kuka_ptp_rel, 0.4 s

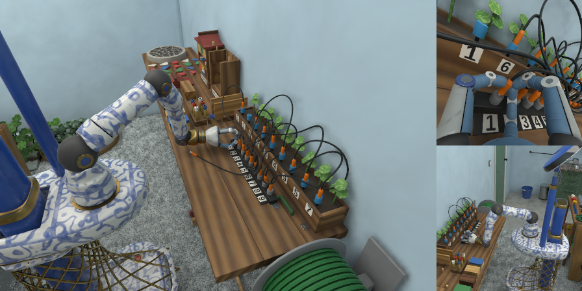R joints -26 63 8 105 45 -85 74, 655 165 68, 97 -26 -3, -26 -97 4, 6, tips 0 -13 132, 8 8 131, -4 8 131. Torso joints 521. Base. Camera 278 -726 750, 24 76 -61, 95 -32 -3

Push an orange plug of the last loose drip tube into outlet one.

PTP_REL {A1 -0.09, A2 1.54, A3 -0.12, A4 -0.98, A5 -0.18, A6 -0.32, A7 0.41}
GRIP(19.4)
